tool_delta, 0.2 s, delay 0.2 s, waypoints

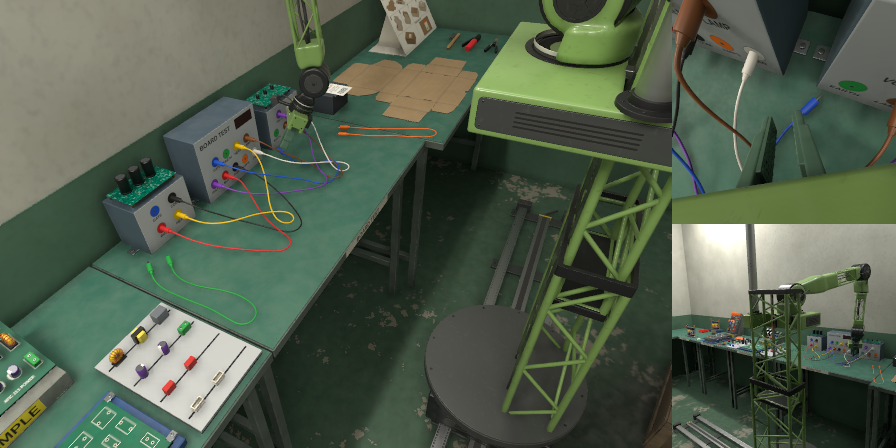R -207 741 1244, -49 87 -5, -10 0 99, 22. Base. Camera 790, -3 65 76, 100 5 0

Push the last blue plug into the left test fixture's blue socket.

R502506503484503525500 B500501500
